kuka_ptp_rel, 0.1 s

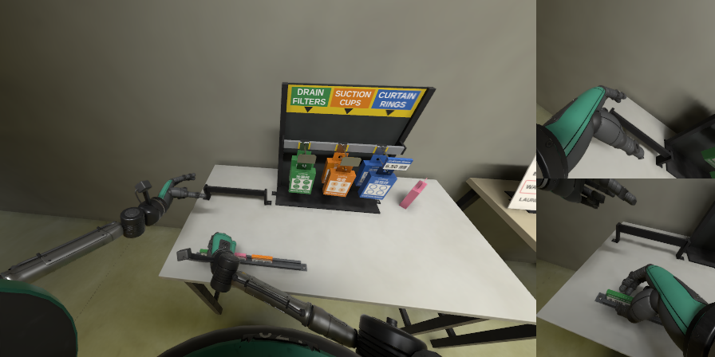R joints 19 -1 -73 82 -17 -55 93, 336 230 49, 2 49 -87, 100 -1 2, 23, tips 15 27 125, 24 66 126, 6 66 125, -10 41 66, -21 39 59. L joints -7 65 -21 104 138 12 -1, 509 309 188, 60 -71 -38, -76 -65 1, 96, tips 15 12 123, 24 -105 125, 6 -107 125, -10 -40 66, -21 -39 59. Torso joints 408. Base. Head 6 43. Camera 86 8 652, 72 7 -69, 10 -100 0

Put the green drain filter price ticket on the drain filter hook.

R: GRIP(22.0)
R: SET_thumb({thumb_x 0.0, thumb_y 3.2, thumb_z -0.1})
R: SET_index({index_x 0.0, index_y -3.0, index_z 0.0})
R: SET_middle({middle_x 0.0, middle_y -2.5, middle_z 0.0})
